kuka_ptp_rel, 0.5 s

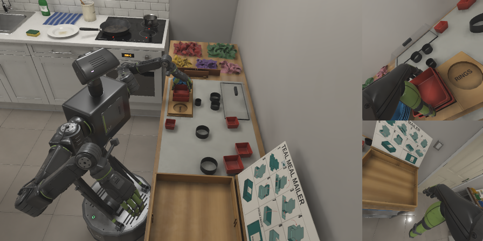R joints 92 72 -48 106 -98 101 -150, 433 -372 309, 0 0 -100, 100 0 0, 96, tips 15 -12 123, 21 106 124, 4 106 125, -13 107 122, -28 104 102. L joints 120 138 -97 125 73 -76 10, 211 558 93, 1 -1 -100, -91 -40 -1, 96, tips 15 11 123, 21 -102 125, 4 -99 126, -13 -100 122, -27 -96 107. Torso joints 411. Base. Camera 770 -729 1140, -28 67 -69, 90 43 5

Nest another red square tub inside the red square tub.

L: PTP_REL {A1 -0.08, A2 0.54, A3 -1.64, A4 -0.06, A5 -0.94, A6 1.49, A7 -0.17}
L: GRIP(81.6)
